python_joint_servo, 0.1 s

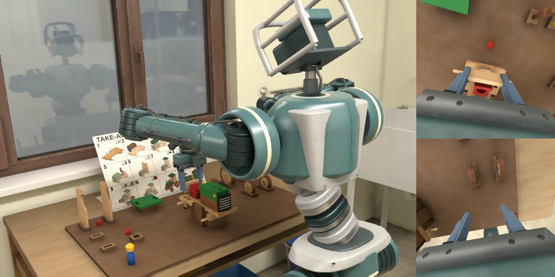R joints 99 49 -99 121 94 -84 72, 378 -170 164, 0 0 -100, 1 -100 0, 62. L joints 98 30 -108 98 96 -75 66, 463 115 117, -1 0 -100, 1 -100 0, 61. Torso joints 352. Base. Camera -710 852 640, 79 -55 -25, -58 -81 -4
right.servo_j([1.728, 0.850, -1.733, 2.121, 1.635, -1.474, 1.253])
right.gripper.move(0.062)
left.servo_j([1.712, 0.531, -1.891, 1.704, 1.668, -1.316, 1.145])
left.gripper.move(0.061)
torso.move(0.352)
base.move(0.000, 0.000, 0.000)

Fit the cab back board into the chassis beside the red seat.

left.servo_j([1.702, 0.529, -1.895, 1.702, 1.659, -1.308, 1.147])
left.gripper.move(0.050)
